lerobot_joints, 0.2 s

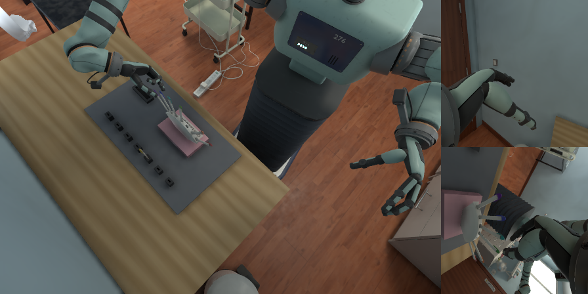R joints 97 76 -115 70 -58 128 -83, 451 -324 211, 9 91 -39, -96 -2 -27, 11, tips 13 23 105, 13 55 106, 5 36 62. L joints -46 121 70 141 57 -80 172, 467 227 393, 72 -43 -54, -66 -67 -35, 81, tips 13 10 103, 18 -89 104, 3 -89 105. Torso joints 240. Base. Camera 736 29 829, -36 -16 -92, -55 83 8
{"right_j1.pos": 97.0, "right_j2.pos": 76.3, "right_j3.pos": -115.2, "right_j4.pos": 69.6, "right_j5.pos": -58.4, "right_j6.pos": 128.3, "right_j7.pos": -83.2, "right_grip.pos": 13, "right_thumb_x.pos": 12.7, "right_thumb_y.pos": 22.6, "right_thumb_z.pos": 104.8, "right_index_x.pos": 13.0, "right_index_y.pos": 55.4, "right_index_z.pos": 105.5, "right_middle_x.pos": 5.0, "right_middle_y.pos": 36.4, "right_middle_z.pos": 62.4, "left_j1.pos": -45.9, "left_j2.pos": 121.5, "left_j3.pos": 70.3, "left_j4.pos": 141.1, "left_j5.pos": 57.0, "left_j6.pos": -80.1, "left_j7.pos": 172.4, "left_grip.pos": 100, "left_thumb_x.pos": 12.7, "left_thumb_y.pos": 10.3, "left_thumb_z.pos": 103.3, "left_index_x.pos": 17.8, "left_index_y.pos": -89.0, "left_index_z.pos": 104.3, "left_middle_x.pos": 3.4, "left_middle_y.pos": -89.5, "left_middle_z.pos": 105.3, "t1.pos": 240.1, "forward.pos": 0.0, "left.pos": 0.0, "turn_left.pos": 0.0}

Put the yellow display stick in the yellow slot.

{"right_j1.pos": 98.9, "right_j2.pos": 75.2, "right_j3.pos": -114.3, "right_j4.pos": 67.9, "right_j5.pos": -63.9, "right_j6.pos": 128.9, "right_j7.pos": -89.8, "right_grip.pos": 13, "right_thumb_x.pos": 12.8, "right_thumb_y.pos": 22.5, "right_thumb_z.pos": 104.9, "right_index_x.pos": 12.6, "right_index_y.pos": 55.0, "right_index_z.pos": 105.5, "right_middle_x.pos": 4.9, "right_middle_y.pos": 36.5, "right_middle_z.pos": 62.7, "left_j1.pos": -45.8, "left_j2.pos": 121.4, "left_j3.pos": 70.3, "left_j4.pos": 141.1, "left_j5.pos": 57.0, "left_j6.pos": -80.1, "left_j7.pos": 172.4, "left_grip.pos": 100, "left_thumb_x.pos": 12.7, "left_thumb_y.pos": 10.2, "left_thumb_z.pos": 103.3, "left_index_x.pos": 17.8, "left_index_y.pos": -89.0, "left_index_z.pos": 104.3, "left_middle_x.pos": 3.4, "left_middle_y.pos": -89.4, "left_middle_z.pos": 105.3, "t1.pos": 240.1, "forward.pos": 0.0, "left.pos": -0.1, "turn_left.pos": 0.0}
